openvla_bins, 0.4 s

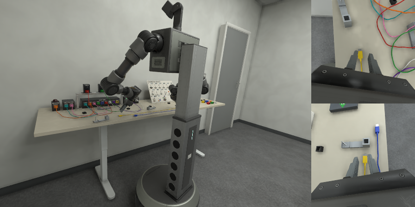R 248 -7 1649, 35 69 63, 73 22 -65, 28. L -296 57 1276, -62 78 7, -29 -31 91, 31. Base. Camera 429, 6 -97 -23

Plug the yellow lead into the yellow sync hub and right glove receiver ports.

128 136 130 129 129 126 64 127 134 130 124 125 130 71 128 128 128
